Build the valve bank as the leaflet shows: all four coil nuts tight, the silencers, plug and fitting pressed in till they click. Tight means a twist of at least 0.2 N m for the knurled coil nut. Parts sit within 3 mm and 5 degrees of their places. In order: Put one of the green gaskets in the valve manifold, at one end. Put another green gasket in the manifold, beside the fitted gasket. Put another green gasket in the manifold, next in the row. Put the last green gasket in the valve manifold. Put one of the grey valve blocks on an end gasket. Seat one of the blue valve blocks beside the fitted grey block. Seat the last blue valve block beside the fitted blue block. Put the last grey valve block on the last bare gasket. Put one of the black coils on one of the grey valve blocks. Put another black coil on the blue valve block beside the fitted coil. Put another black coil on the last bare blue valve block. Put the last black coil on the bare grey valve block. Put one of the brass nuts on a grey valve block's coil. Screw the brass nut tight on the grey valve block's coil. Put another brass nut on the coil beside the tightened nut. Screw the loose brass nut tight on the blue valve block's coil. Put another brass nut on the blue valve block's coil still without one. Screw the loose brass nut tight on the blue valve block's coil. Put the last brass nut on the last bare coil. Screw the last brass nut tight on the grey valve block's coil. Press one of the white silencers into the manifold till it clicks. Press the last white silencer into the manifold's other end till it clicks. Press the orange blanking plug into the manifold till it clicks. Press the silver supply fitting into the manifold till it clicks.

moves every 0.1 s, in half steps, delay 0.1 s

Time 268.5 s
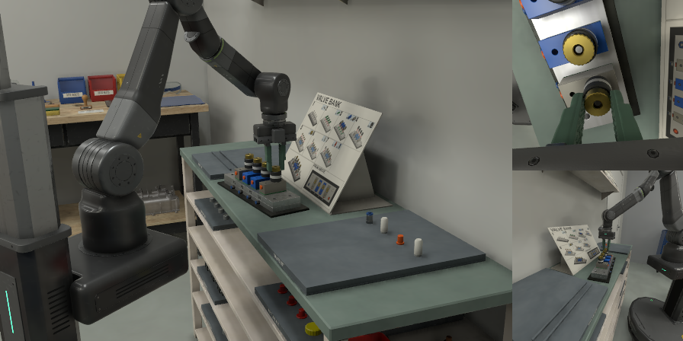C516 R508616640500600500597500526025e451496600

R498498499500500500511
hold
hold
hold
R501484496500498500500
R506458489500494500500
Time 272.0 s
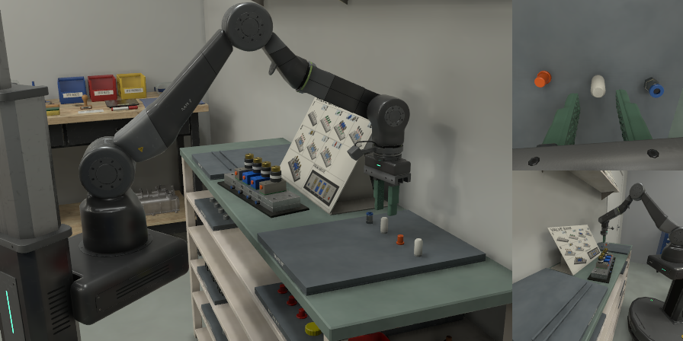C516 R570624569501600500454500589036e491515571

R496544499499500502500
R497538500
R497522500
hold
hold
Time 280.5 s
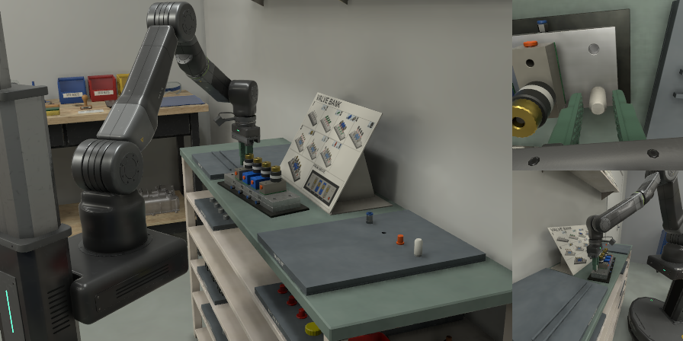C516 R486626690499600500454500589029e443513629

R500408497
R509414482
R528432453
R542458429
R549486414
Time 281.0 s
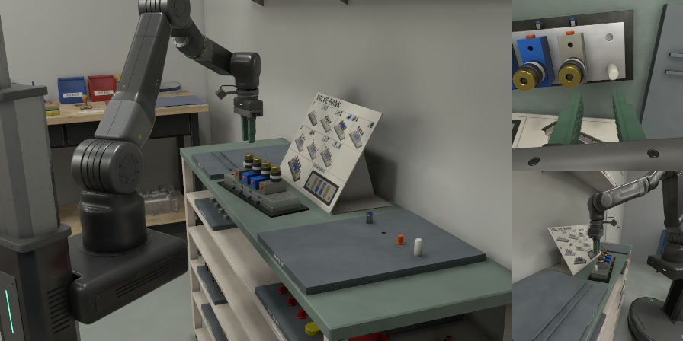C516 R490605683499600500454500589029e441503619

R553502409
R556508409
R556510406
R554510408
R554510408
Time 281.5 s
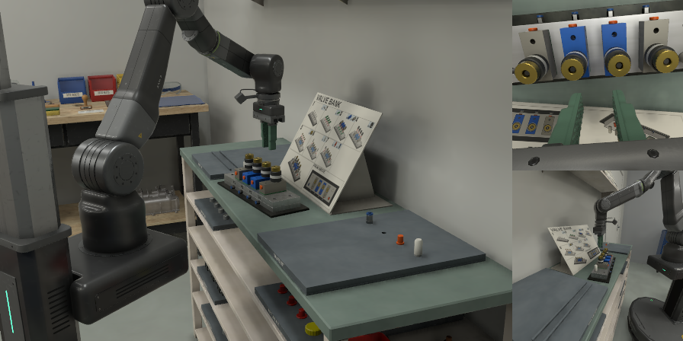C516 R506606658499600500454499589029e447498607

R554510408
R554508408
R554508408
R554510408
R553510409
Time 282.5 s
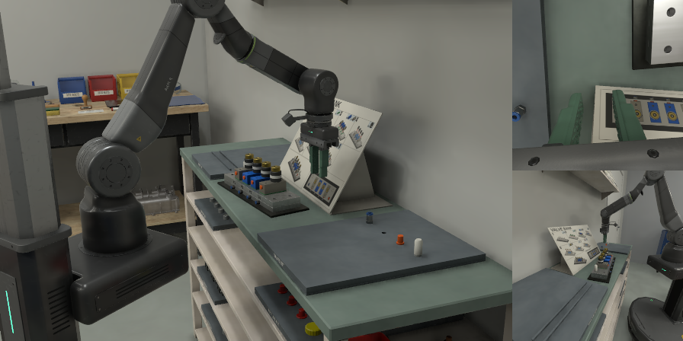C516 R537612607500600500454500589029e464498587

R553510409
R553510409
R553510409
R553508409
R553508409
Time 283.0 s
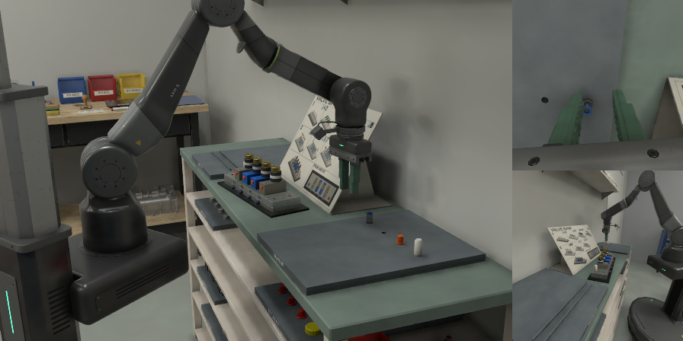C516 R553615581500600500454500589029e476502577

R550508409
R550510409
R553510409
R553508409
R552508411
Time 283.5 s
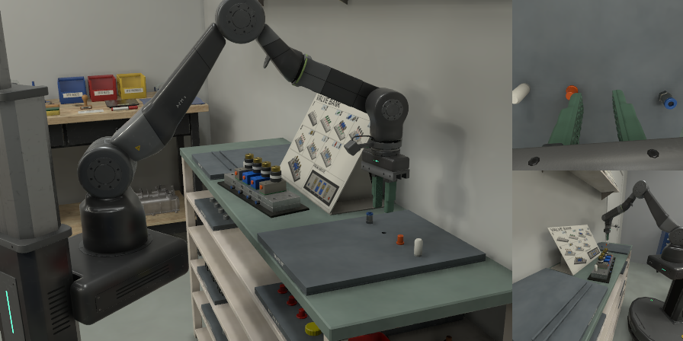C516 R568618556500600500454500589029e488510566

R551510412
R543514424
R534520442
R521516465
R507506485
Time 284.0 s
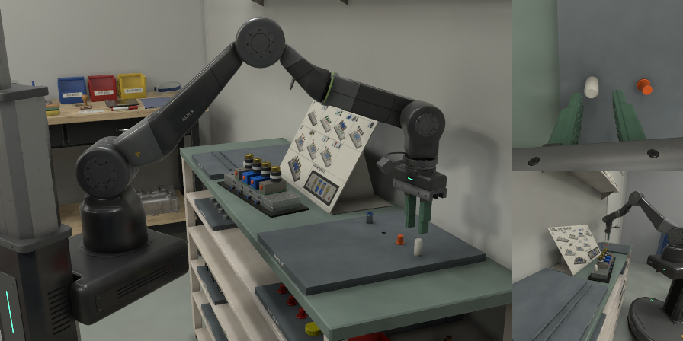C516 R580623536500600500454500589029e499522555

hold
hold
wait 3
R496498502
hold
R496498502
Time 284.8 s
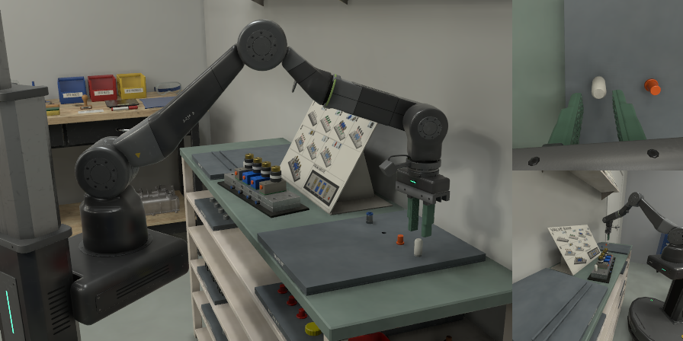C516 R581623535500600500454500589029e500523555

hold
hold
R497518500
R497540500
R500546500
R500538500
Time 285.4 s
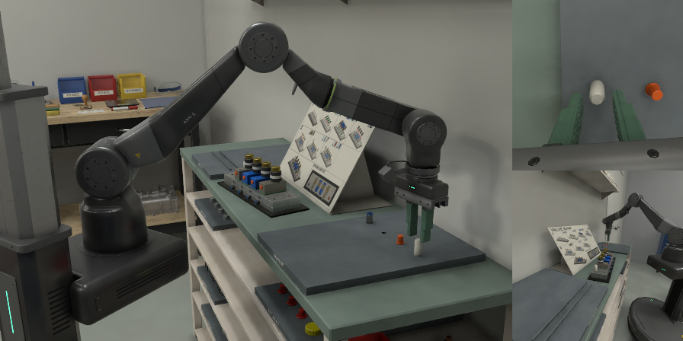C516 R581628535500600500454500589029e501525555

R497522500
hold
hold
hold
hold
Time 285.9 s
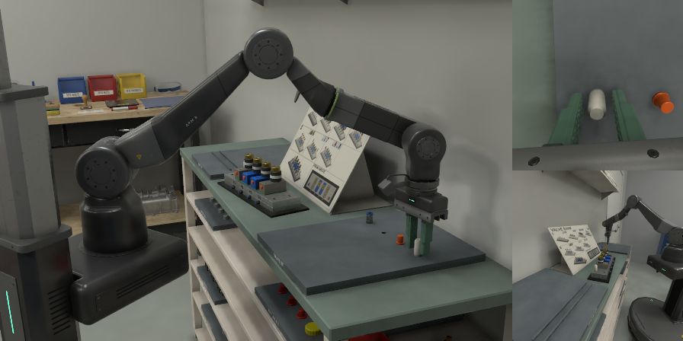C516 R581633535500600500454500589029e503528555

R498498499500500500470
hold
hold
R497498500
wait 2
R497484500
R496460502
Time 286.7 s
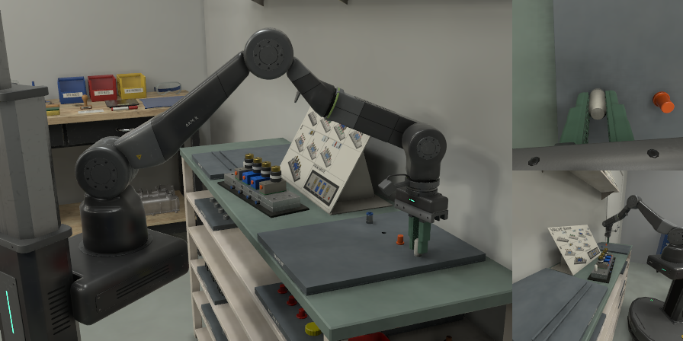C516 R581633535500600500454500589015e503528555

R485446519
R464448548
R448462574
R439480587
R437492590
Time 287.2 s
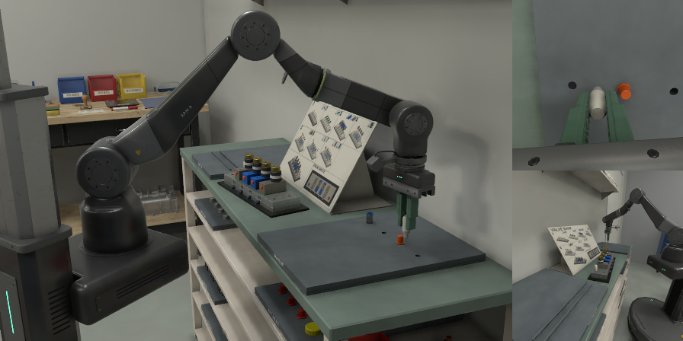C516 R574622545500600500454500589015e495517560

R437496590
R434496591
R434496591
R437494590
R437494590
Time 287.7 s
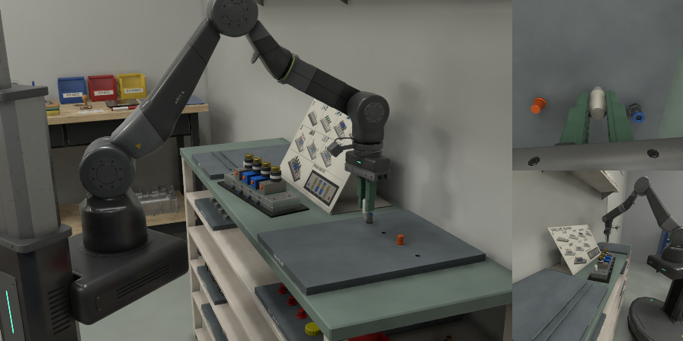C516 R557621571500600500454501589015e483507572

R436494592
R436496592
R435496589
R435496589
R437494590
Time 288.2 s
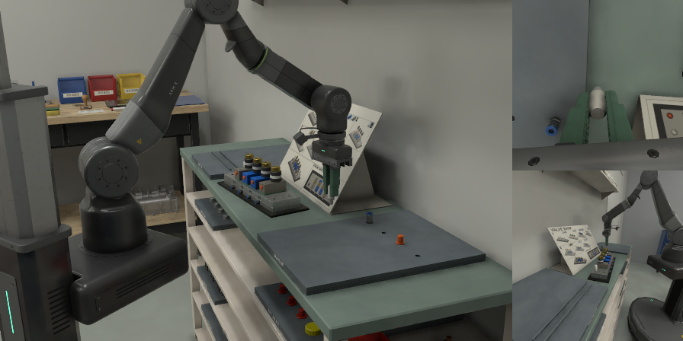C516 R540620596500600499454501589015e471500584

R436494592
R435496589
R439500585
R449512572
R463526552
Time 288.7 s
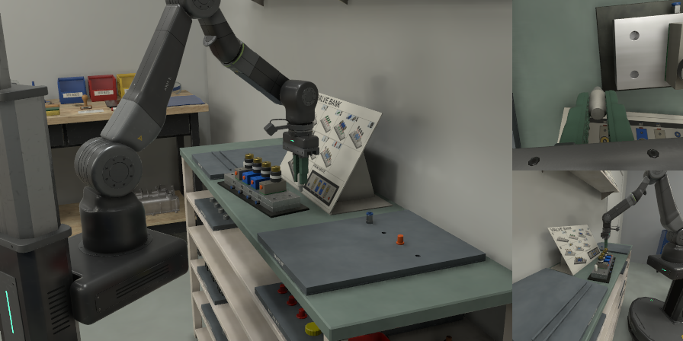C516 R523620621500600499454501589015e460498594

R478526531
R491512511
hold
hold
hold
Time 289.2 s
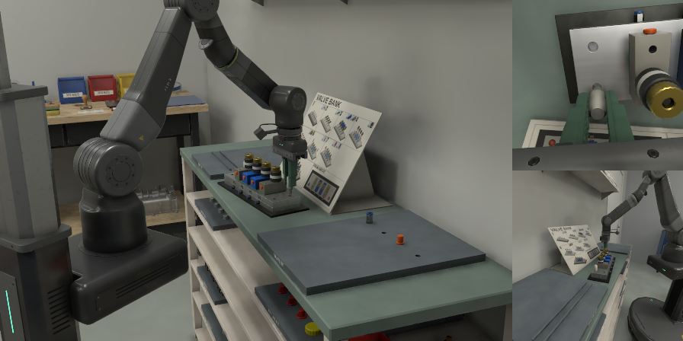C516 R517624629500600500454500589015e460500599

hold
R498502499
R497506497
R497510497
R497512500
R497508500
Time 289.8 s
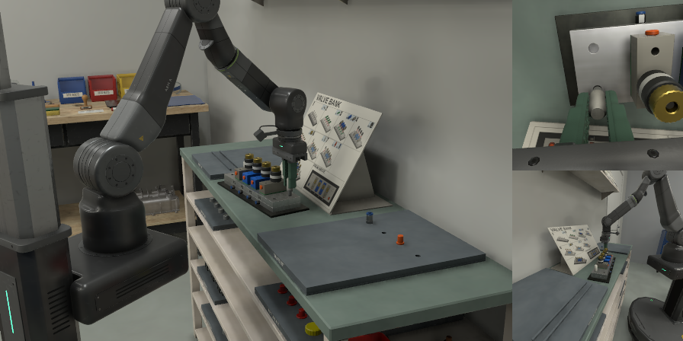C516 R517626629500600500454500589015e460500600

hold
hold
R498508499
R498516499
R498516499
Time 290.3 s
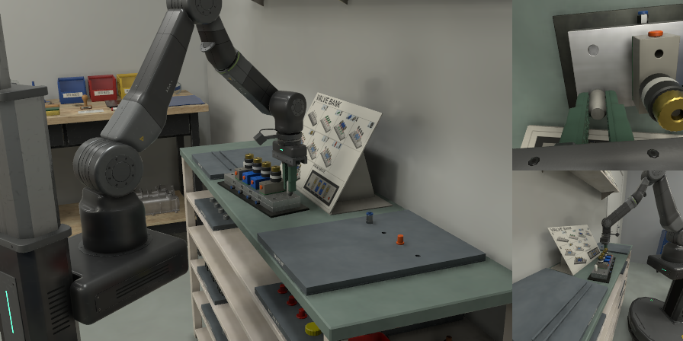C516 R517629629500600500454500589015e461501601

R497516500
R497518500
hold
R497516500
R497510500
R497502500
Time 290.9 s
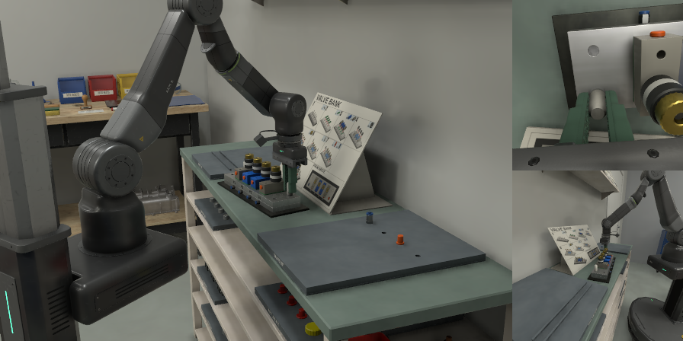C516 R517629629500600500454500589015e462502601

R497498500
R497496500
hold
hold
R497496500501500498515
hold
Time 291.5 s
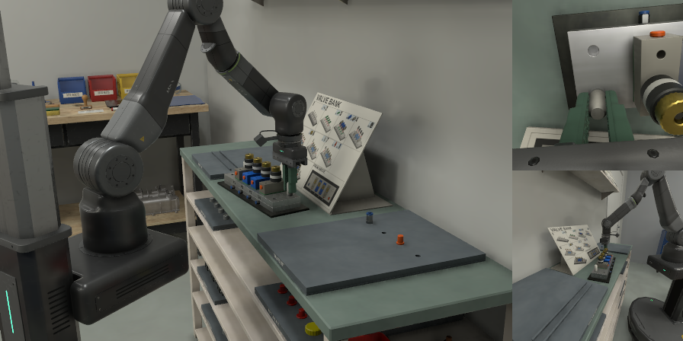C516 R517629629500600500454500589015e461502601

R497496500500500500500
hold
hold
hold
R498482499
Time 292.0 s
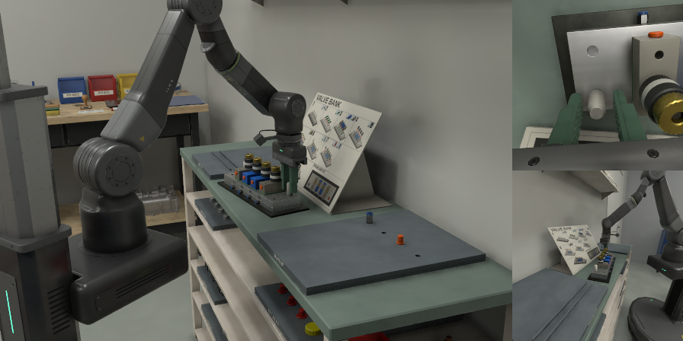C516 R517629629500600500454500589030e461501601

R500450497
R510432485
R526434462
R545456438
R556484424
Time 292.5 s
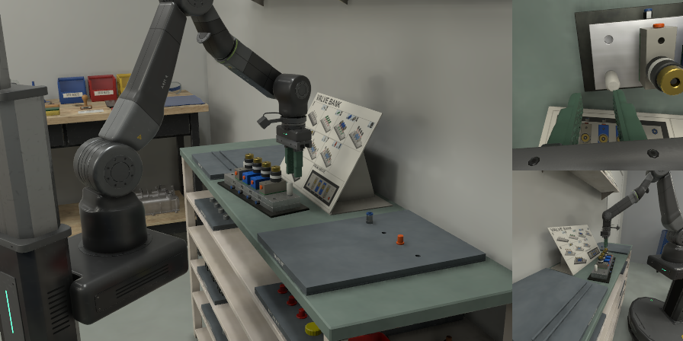C516 R521615624500600500454500589030e457496595

R561504415
R562510414
R562510414
R561510415
R561510415
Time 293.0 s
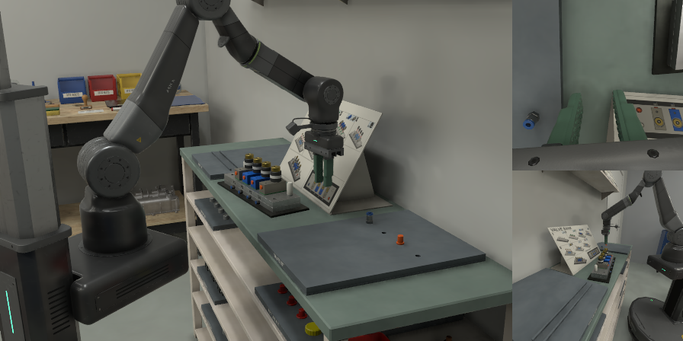C516 R539616600500600500454500589030e468499585

R561510415
R559510414
R559510414
R562508414
R561508415
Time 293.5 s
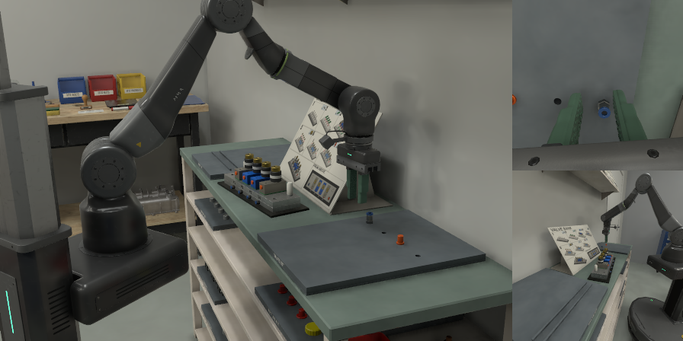C516 R557620576500600500454500589030e481505576

R560510417
R558512419
R550514429
R538518446
R522516466
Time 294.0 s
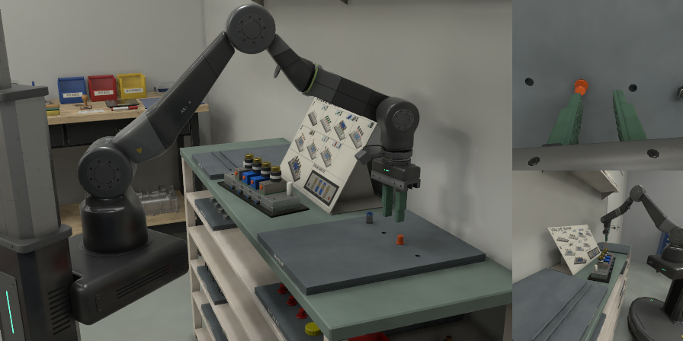C516 R573623555500600500454500589030e493516565

R509508486
hold
hold
R497498500500502500500
hold
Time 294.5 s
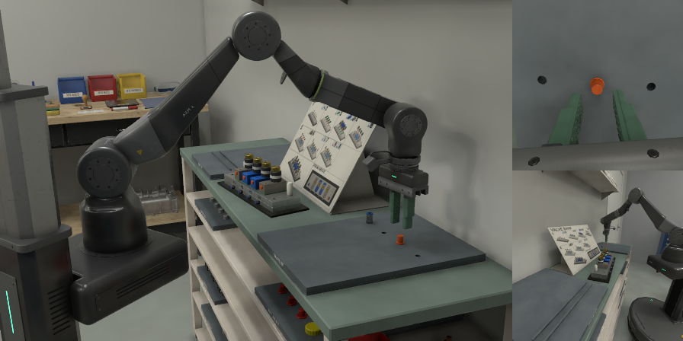C516 R575625552500600500454500589030e496519563

hold
R497518497
R497538497
R498542499
R497534500
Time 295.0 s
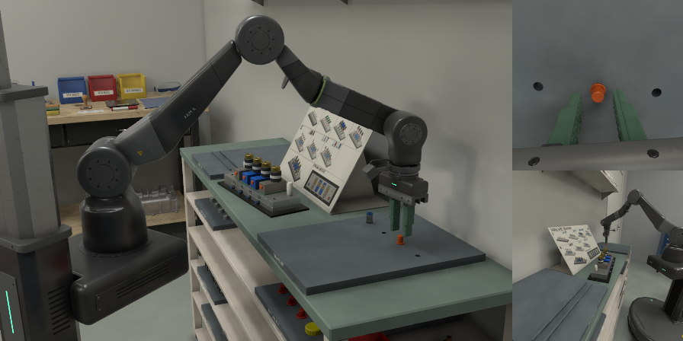C516 R575631552500600500455500589030e498521563

R497518500
R497504500
hold
hold
R497498500501500498469
hold
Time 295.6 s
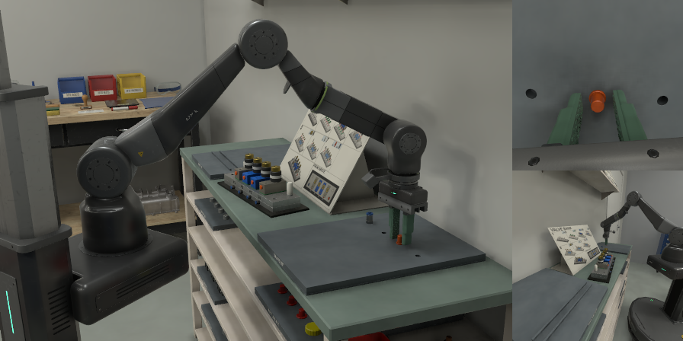C516 R575635552500600500455500589030e500524563

hold
R498498499
hold
hold
R497494500
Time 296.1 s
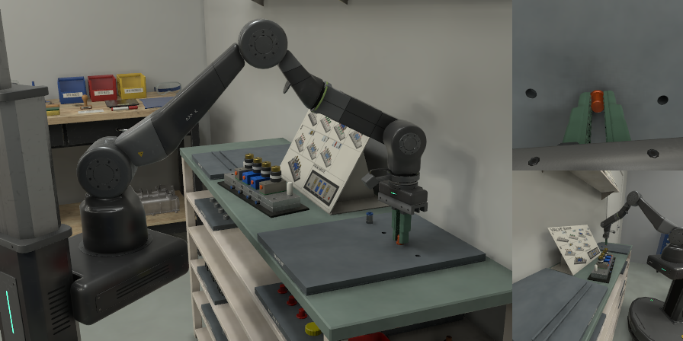C516 R575635552500600501455500589012e499523563

R497472500
R492450504
R470446527
R447456552
R432474568
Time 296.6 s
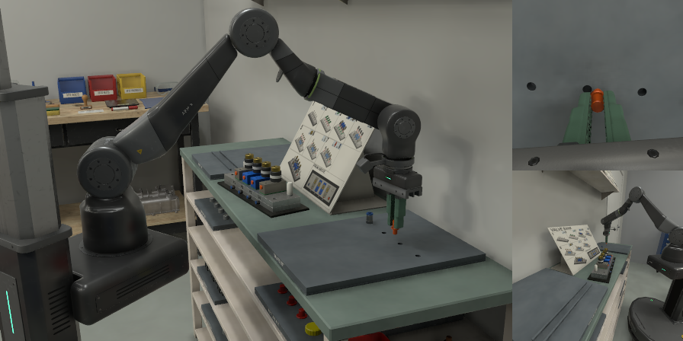C516 R571626556501600501455500589012e495518564

R427490574
R424498578
R423498576
R423498576
R423498576
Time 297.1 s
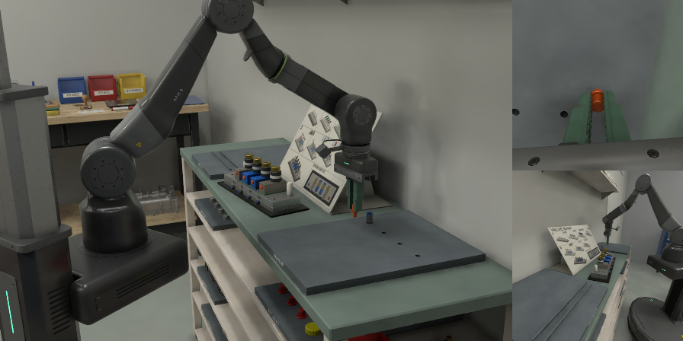C516 R551624577501600500455500589012e481506574

R423498576
R424498578
R424498578
R423498576
R423498576
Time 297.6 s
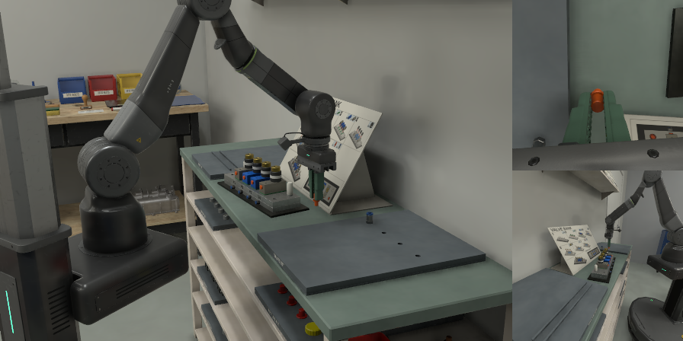C516 R530624599500600500455500589012e468499584

R423498576
R427500574
R430502570
R443508557
R456514542
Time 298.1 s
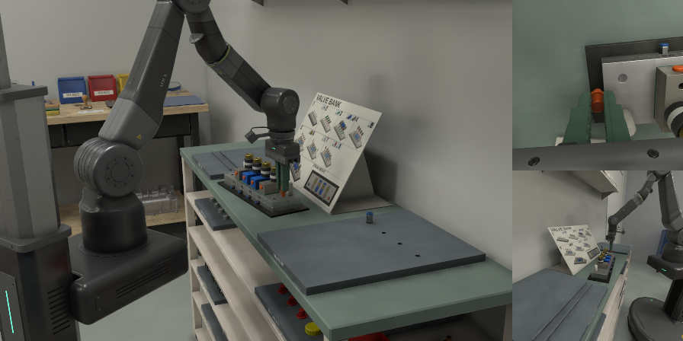C516 R511624619501600500455500589012e456495593

R477510522
hold
hold
R500498497499500502500
hold
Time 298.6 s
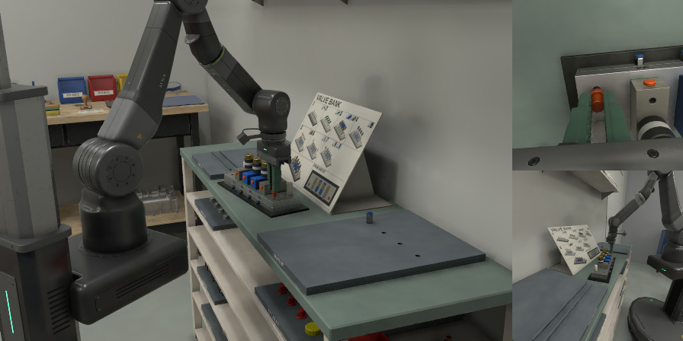C516 R507626624500600500455500589012e454496597

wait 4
R497500497
hold
hold
hold
R498502499
R498504499
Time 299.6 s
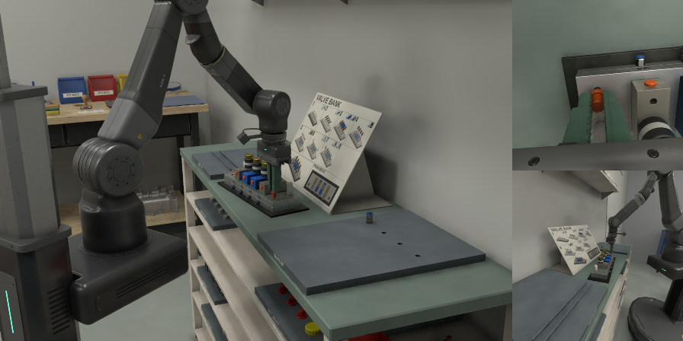C516 R506626623500600500455500589012e454496597

R498510499
R498512499
R498508499
hold
hold
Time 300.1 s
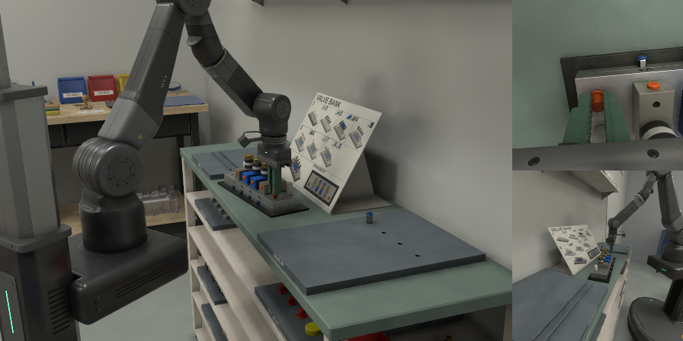C516 R507628624500600500455500589012e455497598

R498512499
R498520499
R498522499
R498524499
R498522499
R498518499
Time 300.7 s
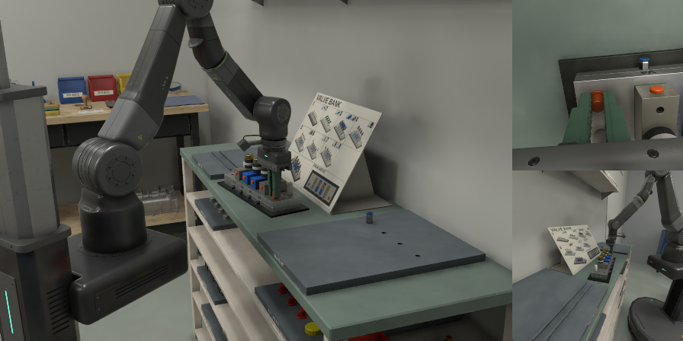C516 R507631624500600500455500589012e457498599

R498514499
R498508499
R498502499
R497496497
hold
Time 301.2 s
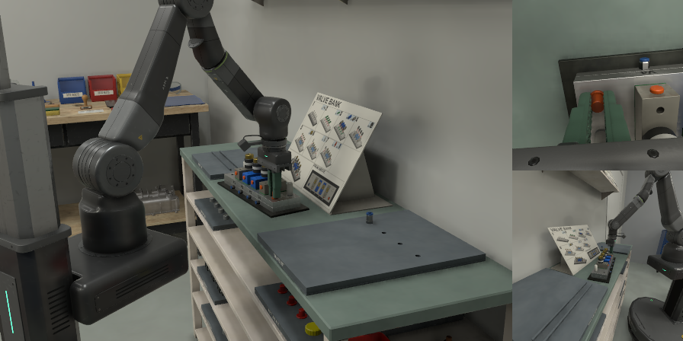C516 R507631624500600500455500589012e457498599

R497494497
hold
hold
R498498499
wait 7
R498498499500500500519
hold
hold
